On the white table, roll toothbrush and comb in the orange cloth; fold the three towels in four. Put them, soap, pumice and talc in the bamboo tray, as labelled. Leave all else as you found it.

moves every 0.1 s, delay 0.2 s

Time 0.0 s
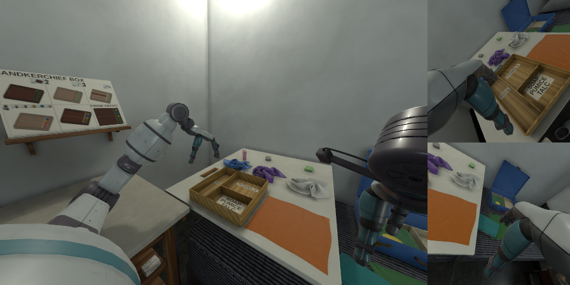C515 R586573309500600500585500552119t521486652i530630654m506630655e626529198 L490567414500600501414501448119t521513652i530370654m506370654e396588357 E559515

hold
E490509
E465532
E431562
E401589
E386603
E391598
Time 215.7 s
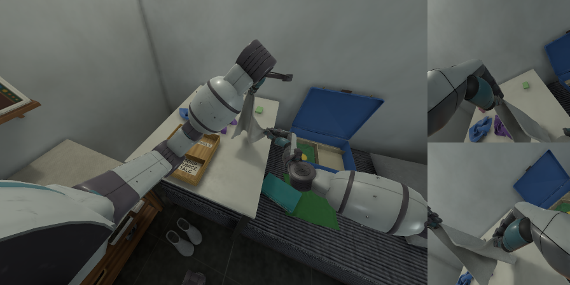C549 R567624370434520573574498567000t522549654i531565656m506563653e654576236 L544581395509594533477534409000t515451653i527439654m504436655e454618328 E522549

R510488498497482495500 L488506496498508500500
R510488497497482495500 L489507495499508500500
R510486498497482495500 L490506495499508500500
R511488498497484494500 L490506495498508500500i502517492
R509488497497486492500 L491505495498507500500
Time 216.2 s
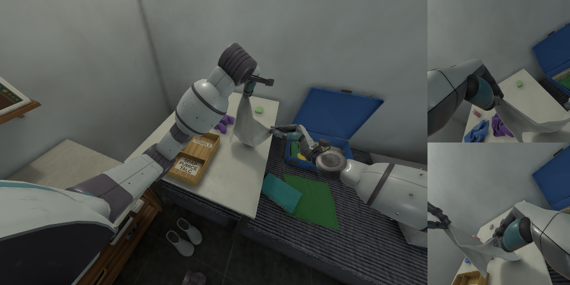C549 R572618367416529545546498589000t521549654i531565656m506563653e659568226 L538585392513595529461532414000t515451653i526439654m504436655e442622325 E522549

R508487497498488491500 L491505495499506500500
R507485498499490490500 L492505495499506500500
R505487497499492489500 L493506495498505500500i498514493
R503486498499495488500e505464507 L493505496498504499500
R502487498499497486500e504458508 L494505496498503499500
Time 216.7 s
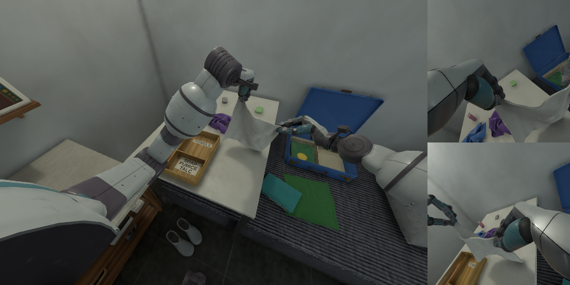C549 R576613365413542526527496596000t521549654i531565656m506563653e660567224 L534588389516595526451530418000t517450653i531443653m504436656e436624323 E522549

R501488497500499487500e503455508 L495505496498503499500
R501489497500500488500e501456508 L497503496m503514493
R501491497500500488500e500464506 L497504496499502500500
R501489498501501487500e500481500 L497502497
R499490497501501486500e501501495 L497504497498501499500
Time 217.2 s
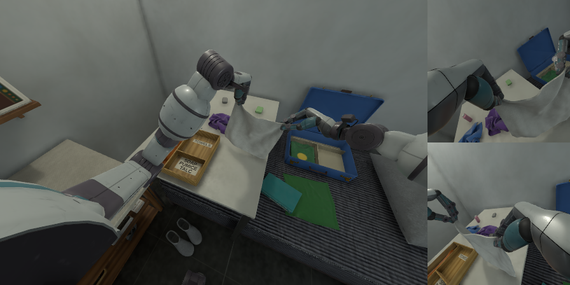C549 R577608363424561522521492597000t521549654i531565656m506563653e662547227 L531590387519596522447528420000t514450653i527442653m504435656e432625320 E522549

R500488497501502484500 L497504496498501499500
R500487496501502483500 L496505495498502499500
R500486496502502482500 L496504495499502499500
R499487497502502482500 L496505496499502499500
R499487497502503482500 L496505495498502499500
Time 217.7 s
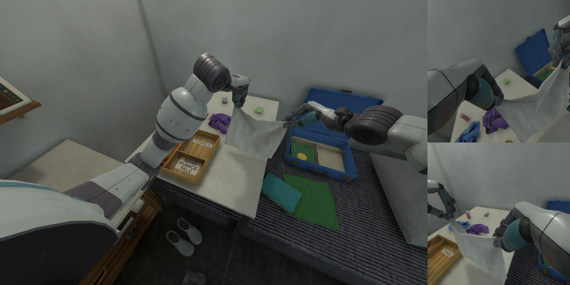C549 R578602362445580526520483596000t521549654i531565656m506562653e662544226 L529593385521596519445527421000t515450653i527442653m506435656e429627318 E522549

R499487497502502482500 L496505495498502499500
R499490497501501487500 L497503497
R500495499500501494500 L499502498499501500500
R500500500
hold
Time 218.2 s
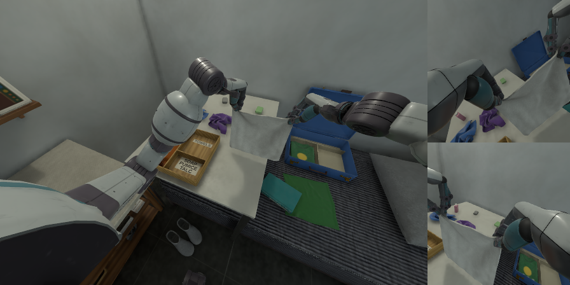C549 R580596361470591530518474595000t521549654i531565656m506562653e662541228 L528595382523596516443527422000t515450653i527442653m506435656e427629316 E522549

hold
hold
hold
hold
hold
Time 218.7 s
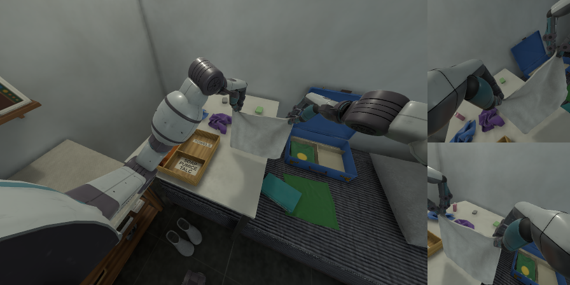C549 R579596361471591530518474595000t521549654i531565656m506562653e662541228 L528595382522596516443526422000t515450653i527442653m506435656e427629316 E522549

hold
hold
hold
hold
hold
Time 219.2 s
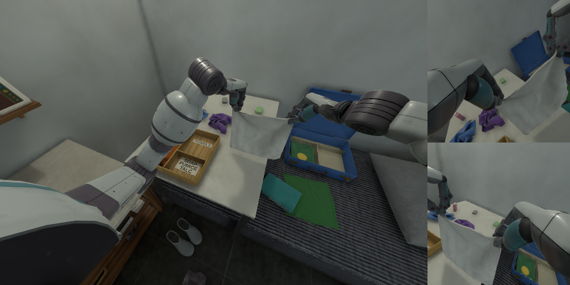C549 R579596361471591530518474595000t521549654i531565656m506562653e662541228 L528595382522596516443526422000t515450653i527442653m506435656e427629316 E522549

hold
hold
hold
hold
hold
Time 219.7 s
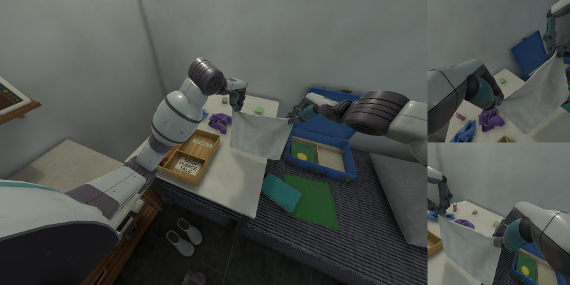C549 R579596361471591530518474595000t521549654i531565656m506562653e662541228 L528595382522596516443526422000t515450653i527442653m506435656e427629316 E522549

hold
hold
hold
hold
hold
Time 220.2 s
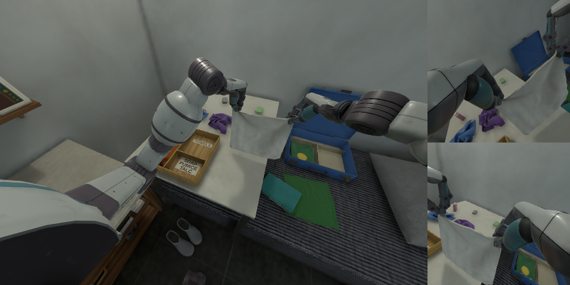C549 R579596361471591530518474595000t521549654i531565656m506562653e662541228 L528595382522596516443526422000t515450653i527442653m506435656e427629316 E522549

hold
hold
hold
hold
hold
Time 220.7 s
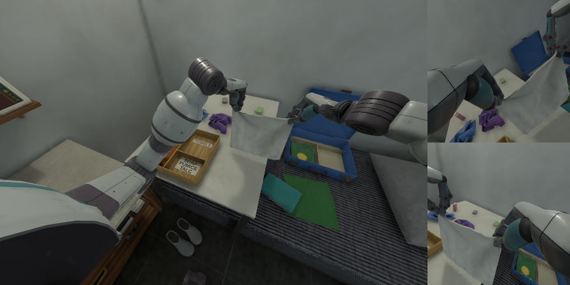C549 R579596361471591530518474595000t521549654i531565656m506562653e662541228 L528595382522596516443526422000t515450653i527442653m506435656e427629316 E522549

hold
hold
hold
hold
hold
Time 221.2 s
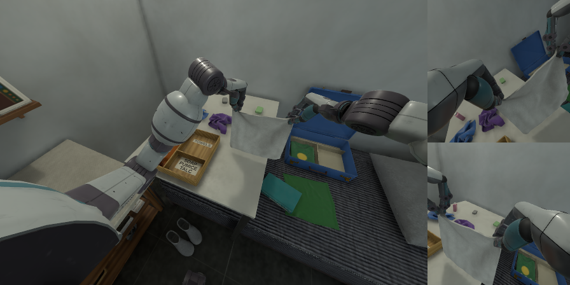C549 R579596361471591530518474595000t521549654i531565656m506562653e662541228 L528595382522596516443526422000t515450653i527442653m506435656e427629316 E522549

hold
R504502511e498496508 L503501511
R508503522e496495515 L507503522
R510505528 L509505528
R509504528 L509505528
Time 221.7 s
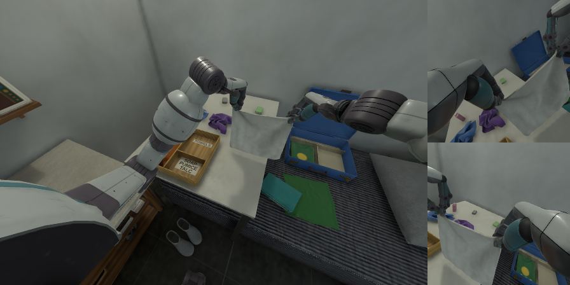C549 R581597364471591530518474595000t521549654i531565656m506562653e662540230 L529595385522596516443526422000t515450653i527442653m506435656e427628317 E522549

R509505526 L509504527
R509503525 L509503526
R509503525501500499500e494497516 L508504525
R509504526 L508504526
R509504527 L508505527
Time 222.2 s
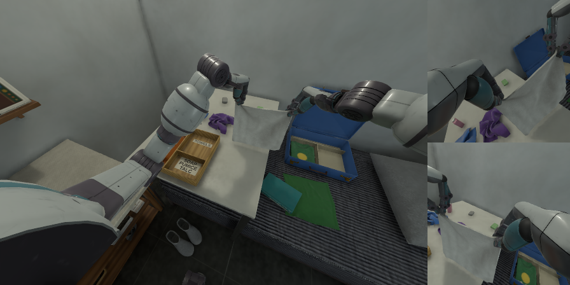C549 R585599379471591530518474595000t521549654i531565656m506562653e658539241 L534598401522596515442525422000t515450653i527442653m506435656e434624322 E522549

R509505527 L509505527
R509504526 L509504526
R509504525e491498518 L508504525
R507506520 L507507520
R504508514 L504510513
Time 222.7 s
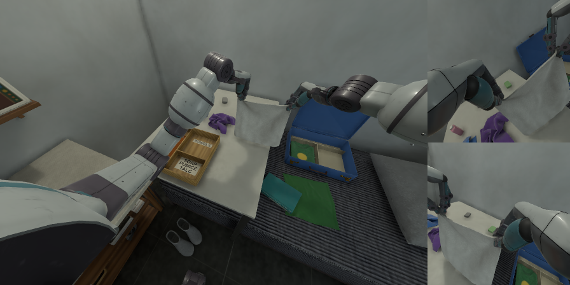C549 R590602393471591530517474595000t521549654i531565656m506562653e653539250 L538600415522596515442525422000t515450653i527442653m506435656e439620326 E522549

R500516502 L500515502
R497518493 L496517493
R495520486 L494520486
R493520483500500500500 L493520483
R492519481e505511490 L492519481
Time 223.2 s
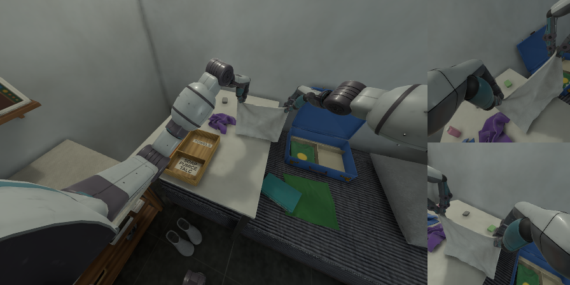C549 R590610394471591530517474595000t521549654i531565656m506562653e653544251 L538608415522596515443526422000t515450653i527442653m506435656e438623323 E522549

R492518480499500500500 L492518480
R491518479 L491517480499500500500
R491516480499500500500 L491516479499500501500
R491517479 L491516479
R491516479499500501500 L492517478499500501500
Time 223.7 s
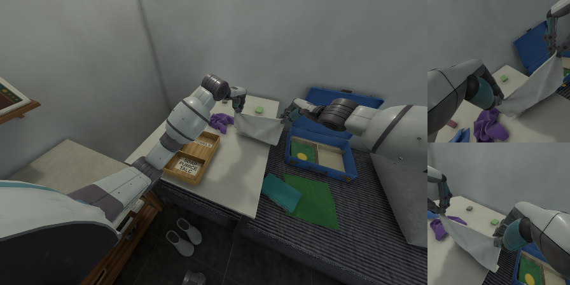C549 R586619383471591529518475595000t521549654i531565656m506562653e655551245 L534617405522596515443526422000t515450653i527442653m506435656e431631314 E522549

R491516479 L492516479
R492517479498500500500e503507490 L491516479498500501500
R491517479e503506491 L491516479
R491516479 L491516479
R491518478 L491518479
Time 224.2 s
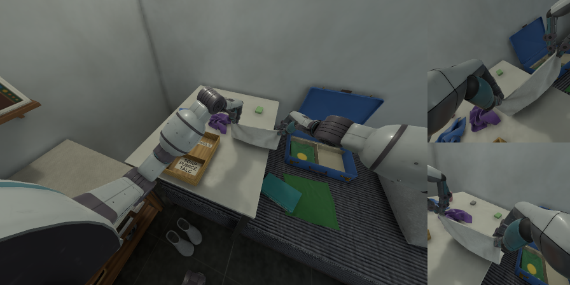C549 R582627373471592528518477595000t521549654i531565656m506562653e657556240 L530625394521597514443524422000t515450653i527442653m506435656e425636307 E522549

R491516479499499501500 L492516479499500501500
R491516479 L492516479
R491517479499500500500 L491516479
R491517479499500500500e501508491 L491516479499501500500
R491515481498500500500 L491515480498501501500
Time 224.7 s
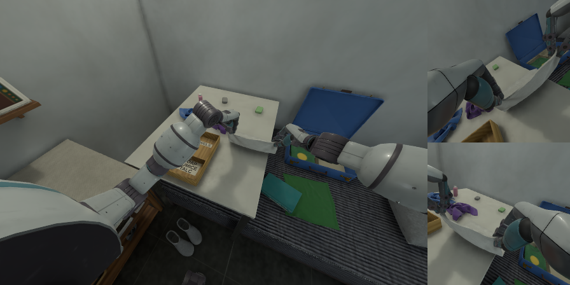C549 R576636360470592527518478596000t521549654i531565656m506562653e658564233 L525635382520597513443523421000t515450653i527442653m506435656e416641295 E522549

R495509488 L494510488
L498505496
hold
R500500501
hold
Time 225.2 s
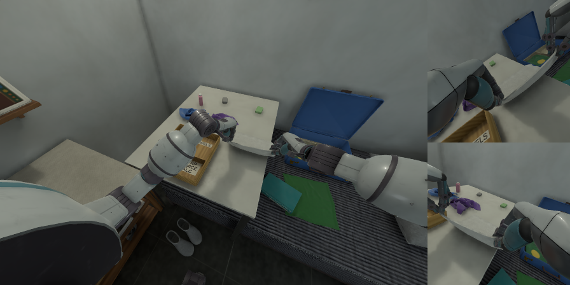C549 R574641355470592525518479596000t521549654i531565656m506562653e659566231 L522639376520597512442521422000t515450653i527442653m506435656e412643290 E522549

hold
hold
hold
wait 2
R503504508497500501500 L504503508497500502500
R507508517493500502500 L508507517494500504500
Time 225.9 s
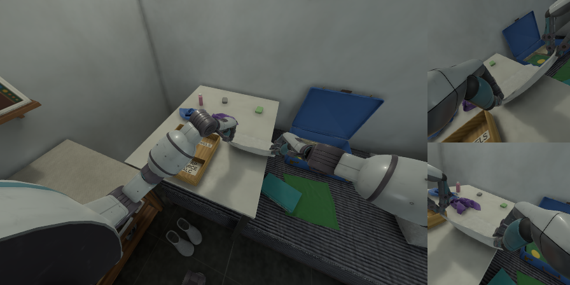C549 R574641355470592525518479596000t521549654i531565656m506562653e659565231 L522639376519597511442521422000t515450653i527442653m506435656e413643290 E522549

R509510523491500502500 L510510522493500506500
R510510523490500501500 L510511522492500506500
R509509521490500501500e492481529 L509509521492500505500
R508507520491500502500e491481528 L509507520493500505500
R508508520492500501500e489484528 L509508520494500505500
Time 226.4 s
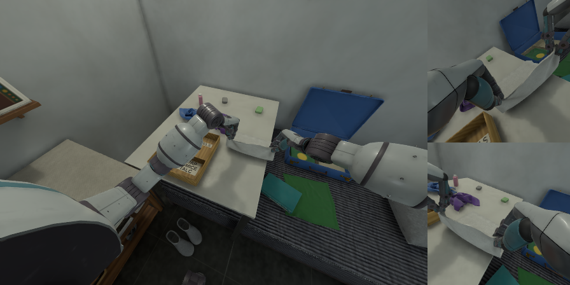C549 R577645363468594512518493598000t521549654i531565656m506562653e655559243 L526643385511599500441507420000t515451653i527442653m506435656e422638302 E522549

R509507521492500501500e488487527 L509507521494500505500
R509509522491500501500e487490527 L509509521493500505500
R509509522491500501500e486493526 L509510521493500505500
R509509521492500501500e485496525 L509509521494500505500
R509509520492501501500e485500524 L509509520494500505500
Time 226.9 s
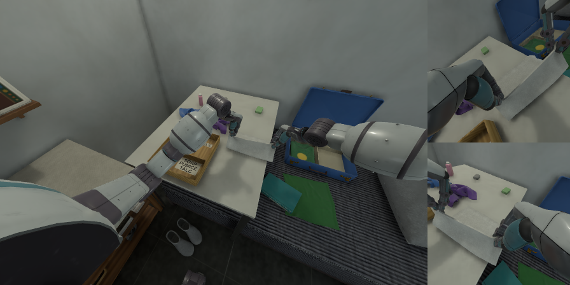C549 R582650374465594497518510598000t521549654i531565656m506562653e649553258 L530648395502599487440491420000t515451653i527442653m506435656e434632313 E522549

R509511519491501501500e484505523 L509511519494500506500
R508512519491500502500e483509523 L508513519493499506500
R508512520492500502500e482511522 L509512519494499505500
R508515519492500501500e480514523 L508514518494500505500
R508515519492500501500 L508514518494500505500
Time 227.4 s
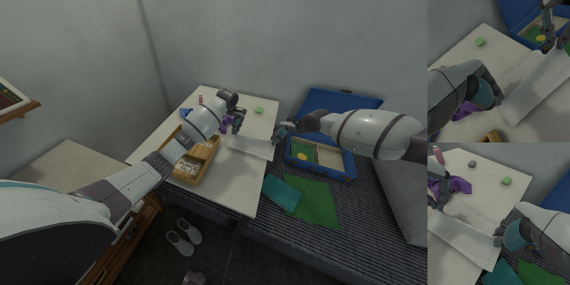C549 R586656384462591482517526595000t521549654i531565656m506562653e640556270 L535654406492596474443474422000t515451653i527442653m506435656e447624323 E522549

R507512517492500501500 L507511518494500505500
R504509510 L504508511
L501502504499500501500
hold
L500498499501500500500
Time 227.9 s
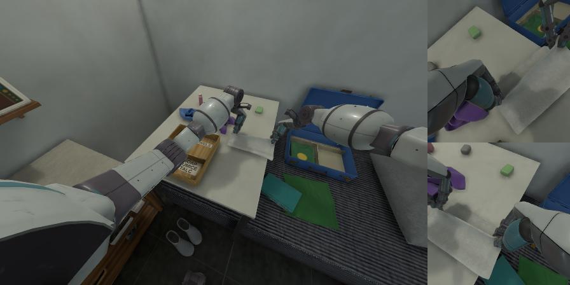C549 R589662391460587471516538591000t521549654i531565656m506562653e631562278 L537660413485592464445462426000t515451653i527443652m506435656e457617328 E522549

hold
R500501500499500500500
hold
L500501501
hold
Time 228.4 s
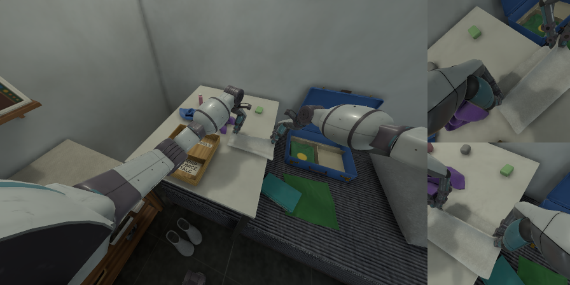C549 R589662391460587472517537591000t521549654i531565656m506562653e631562278 L538660413485592465445463425000t515451653i527443652m506435656e457617329 E522549

hold
hold
hold
R501503502499500500500 L502503503499500501500
R502505503498500500500 L504505506498500501500
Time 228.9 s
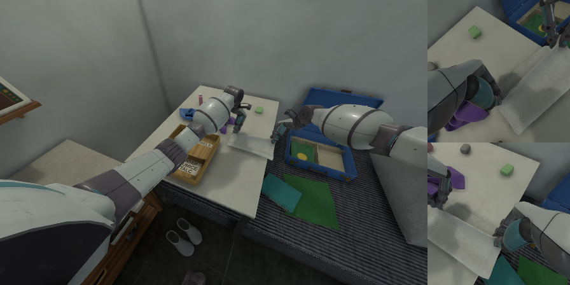C549 R589662391460587471517538591000t521549654i531565656m506562653e631562278 L538660413485592465445463425000t515451653i527443652m506435656e457617329 E522549

R503507504497500501500 L505505508498500501500
R504506505497500501500 L504506509498500502500
R503507504497500500500 L505505509498500502500
R503506504497500500500 L505505508498500502500
R503507503497500500500 L504505508498500502500
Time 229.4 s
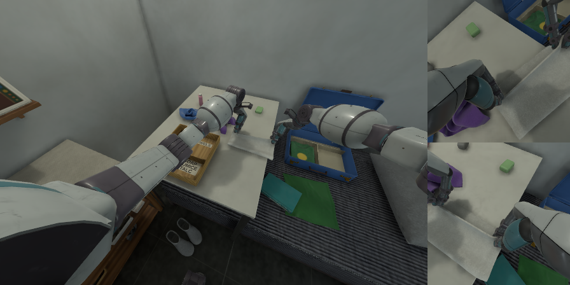C549 R590664393459585468516542589000t521549654i531565656m506562653e628565281 L539663416483591461446459427000t515451653i527443652m506435656e462613331 E522549

R503506504498500500500 L504505508
R503506504498500500500 L505505508499500501500
R503506504497500500500 L504506507498500502500
R501504503498500500500 L502503505
hold
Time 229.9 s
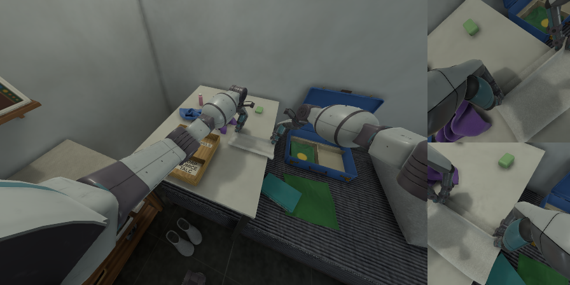C549 R592668395459583463516546587000t521549654i531565656m506562653e622569286 L542666421480588457447453429000t515451653i527443652m506435656e472605335 E522549

hold
R500499499
hold
hold
hold
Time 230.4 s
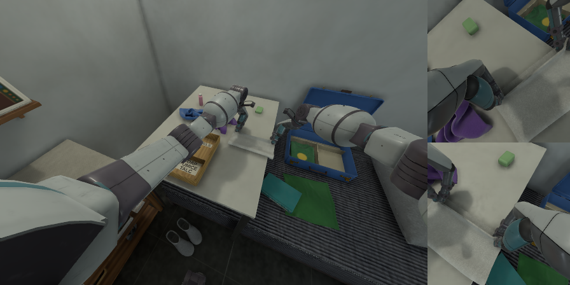C549 R592668395459583463516547587000t521549654i531565656m506562653e621569286 L542666421480588457448453429000t515451653i527443652m506435656e472604335 E522549

R501501500
hold
L500499499
hold
hold
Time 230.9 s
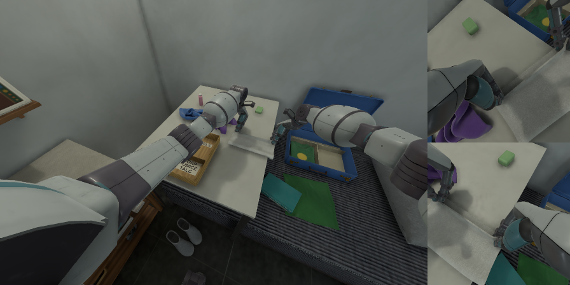C549 R592669395459583463516547587000t521549654i531565656m506562653e621569286 L542666421480588457448453429000t515451653i527443652m506435656e472604335 E522549

hold
R500499500t503528488i497480491m500495497 L500500501t509474490i502511495m500512494
Rt502512494i498493496m500504499 Lt508489495i502499499m500502496
R500499501t499494498i497511500m500513501 L500499501t506507500i501483503m500491498
R500499501t498488500i494515500m500516502 L500499500t505513501i501478503m500487498
Rt501485501i498516499m500514502 L500498500t505516502i501479503m500488499
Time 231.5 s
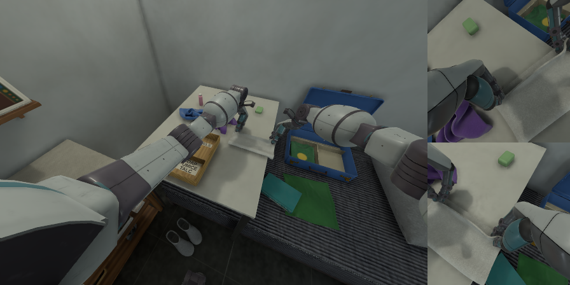C549 R592668395459583463516547587000t520549652i532567655m506567653e621569286 L542666421480588457448453429000t517450652i529439652m506431655e472604335 E522549

R501498501t500490501i498509499m500506501 Lt502510501i501485500
Rt500497500i499502499 L501499501t500503500i500496500m500498500
Ri500499500 L501499501i500501500
Lm500501500
R500500500 Lt500499500
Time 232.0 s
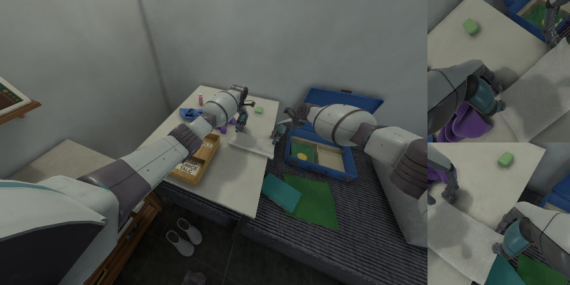C549 R592667396459583463516547587023t521536653i530580654m506580655e621569286 L542665422480588457447453429024t521464653i530418655m506420654e473603335 E522549

Li500501500
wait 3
R502495502 L501495503
R504490504 L501490505
R506487505e500491503 L502487506
R506489504 L501490505
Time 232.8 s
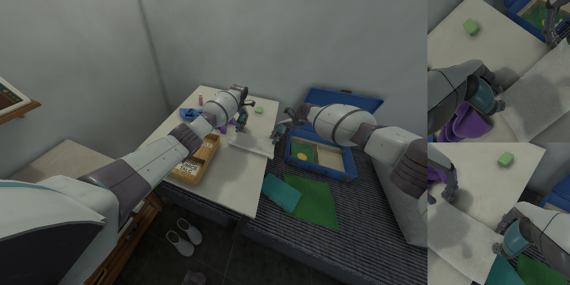C549 R593667396459583463516547587023t521536653i530580654m506580655e621569286 L542664422479588457448453429022t521463653i530421655m506420654e473603336 E522549

R506489504501499500500 L501490505501500500500
R506487503503498499500 L500487506502501499500
R506488500505497498500 L499487504503502498500
R506489497507495497500 L498487501505502497500
R506488495509493496500 L498487498508502496500
